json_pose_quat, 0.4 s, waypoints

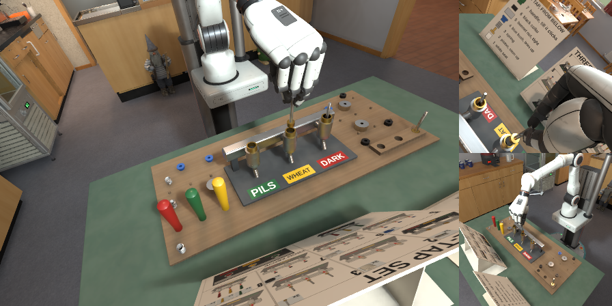R 650 -5 239, 0 0 -100, 94 35 0, 0, tips 21 55 177, 23 79 178, 9 63 94, -14 59 84, -31 58 76. Base. Camera 1019 -261 518, -69 16 -70, 36 92 -14
{"arm": {"position": [0.650, -0.005, 0.239], "rotation": [0.001, -0.569, -0.823, -0.002], "gripper": 0.000, "thumb": [0.021, 0.055, 0.177], "index": [0.023, 0.079, 0.178], "middle": [0.009, 0.063, 0.094], "ring": [-0.014, 0.059, 0.084], "little": [-0.031, 0.058, 0.076]}, "base": [0.000, 0.000, 0.000]}

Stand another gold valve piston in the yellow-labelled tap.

{"arm": {"position": [0.649, -0.004, 0.223], "thumb": [0.022, 0.060, 0.175], "index": [0.024, 0.074, 0.176], "little": [-0.030, 0.058, 0.076]}}
